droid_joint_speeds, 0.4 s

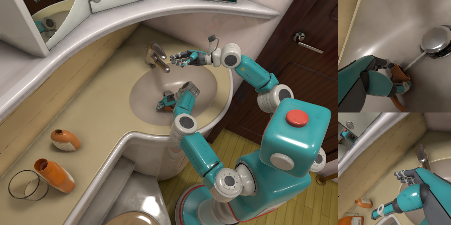R joints 126 -11 -82 34 -58 46 -89, 439 187 1113, -15 98 -11, 88 8 -46, 63, tips 10 -8 81, 14 69 82, 3 70 83, -8 70 80, -19 69 68. L joints 96 20 -103 58 60 -90 108, 478 174 772, -5 2 -100, -40 -92 0, 32, tips 15 -13 83, 14 -46 84, 2 -65 82, -9 -76 78, -22 -75 63. Torso joints 225. Camera 6 412 1630, 44 -24 -87, -31 -94 10

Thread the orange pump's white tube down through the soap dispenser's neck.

[0.00, 0.00, 0.00, 0.00, 0.00, 0.00, 0.00, 0.00, 0.000, 0.000, 0.000, 0.000, 0.000, 0.000, 0.000, 0.000, 0.000, 0.000, 0.000, 0.000, 0.000, 0.000, 0.000, 0.13, 0.03, 0.00, 0.04, 0.13, -0.36, -0.27, 0.73, 0.000, 0.000, 0.000, 0.000, 0.000, 0.000, 0.000, 0.000, 0.000, 0.000, 0.000, 0.000, 0.000, 0.000, 0.000, 0.000]
